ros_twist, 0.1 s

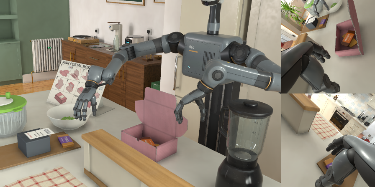R 698 -213 1058, 5 14 -99, 93 37 10, 80, tips 17 -2 124, 28 94 125, 6 95 125, -17 95 121. L 510 260 1151, -7 11 -99, -57 81 13, 71, tips 17 -3 123, 28 -90 125, 6 -90 125, -16 -90 121. Base. Camera 1497 1010 1644, -65 -70 -31, -74 67 4

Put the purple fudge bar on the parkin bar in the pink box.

right_twist: {linear: {x: 0.059, y: -0.068, z: -0.003}, angular: {x: 0.08, y: 0.04, z: -0.70}}
right_gripper: {position: 0.080}
right_thumb: {thumb_x: 0.000, thumb_y: 0.000, thumb_z: 0.000}
right_index: {index_x: 0.000, index_y: 0.000, index_z: 0.000}
right_middle: {middle_x: 0.000, middle_y: 0.000, middle_z: 0.000}
right_ring: {ring_x: 0.000, ring_y: 0.000, ring_z: 0.000}
left_twist: {linear: {x: 0.000, y: 0.000, z: 0.000}, angular: {x: 0.00, y: 0.00, z: 0.00}}
left_gripper: {position: 0.070}
left_thumb: {thumb_x: 0.000, thumb_y: 0.000, thumb_z: 0.000}
left_index: {index_x: 0.000, index_y: 0.000, index_z: 0.000}
left_middle: {middle_x: 0.000, middle_y: 0.000, middle_z: 0.000}
left_ring: {ring_x: 0.000, ring_y: 0.000, ring_z: 0.000}
cmd_vel: {linear: {x: 0.000, y: 0.000}, angular: {z: 0.00}}
